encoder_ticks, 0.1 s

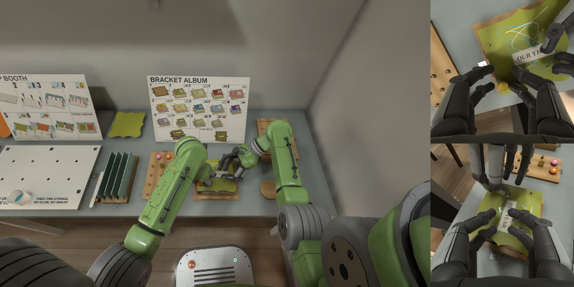R joints 7 -26 81 31 87 -127 26, 420 -75 78, -17 68 -71, 97 25 0, 20, tips 19 -18 147, 18 18 147, -18 18 147, -18 -19 147. L joints -28 -42 85 55 35 -110 130, 406 23 70, 12 -6 -99, -41 -91 0, 27, tips 18 21 147, 18 -22 147, -18 -22 146, -18 21 147. Torso joints 748. Base. Head -5 57. Camera 100 -6 782, 54 -5 -84, -9 -100 0
2131,1757,2964,2396,3043,599,2345,20,19,-18,147,18,18,147,-18,18,147,-18,-19,147,1724,1572,3014,2676,2448,794,3528,27,18,21,147,18,-22,147,-18,-22,146,-18,21,147,748,0,0,2048,1990,2696

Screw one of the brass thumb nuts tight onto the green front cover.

2131,1760,2952,2396,3037,607,2336,20,19,-18,147,18,18,146,-18,17,146,-18,-18,147,1706,1577,3015,2662,2404,794,3844,17,18,16,147,18,-17,147,-18,-17,146,-18,16,147,749,0,0,2048,1991,2696
